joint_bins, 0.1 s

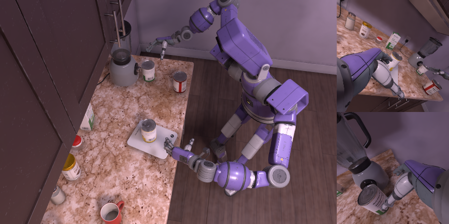R joints 81 140 -102 123 -63 -15 -128, 250 -580 112, 80 21 -57, 23 -97 -4, 96, tips 15 -12 123, 21 106 124, 4 106 125, -13 107 122. L joints 85 42 -61 92 126 -51 14, 495 -2 146, -53 -75 -39, -82 57 0, 96, tips 15 13 123, 21 -106 124, 4 -106 126, -13 -107 122. Torso joints 438. Camera 963 569 1377, -34 -48 -81, -82 58 0

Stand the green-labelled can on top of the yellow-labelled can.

131 124 115 139 136 102 118 255 128 128 128 128 128 128 128 128 128 128 128 128 128 128 128 128 128 128 128 255 128 128 128 128 128 128 128 128 128 128 128 128 128
